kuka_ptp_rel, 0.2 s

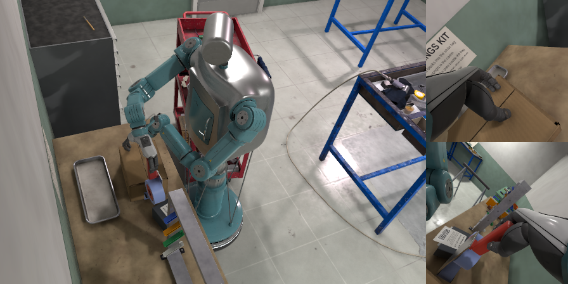R joints 65 -1 -57 86 68 -72 -18, 422 155 315, 0 17 -99, 4 98 17, 16, tips 16 31 124, 22 61 126, 5 63 125. L joints 35 0 -66 99 2 -83 50, 390 -107 142, -1 -7 -100, -93 37 -1, 55, tips 15 -12 124, 21 -79 125, 4 -84 125. Torso joints 377. Base. Camera 775 1049 1526, -39 -55 -73, -87 47 11

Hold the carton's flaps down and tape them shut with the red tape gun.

R: GRIP(0.5)
L: PTP_REL {A1 0.01, A2 -0.01, A3 0.00, A4 -0.05, A5 0.02, A6 0.02, A7 -0.01}
L: GRIP(38.2)
L: SET_thumb({thumb_x 0.9, thumb_y -13.3, thumb_z -1.1})
L: SET_index({index_x -1.0, index_y 9.8, index_z -1.0})
L: SET_middle({middle_x 0.0, middle_y 0.2, middle_z 0.0})
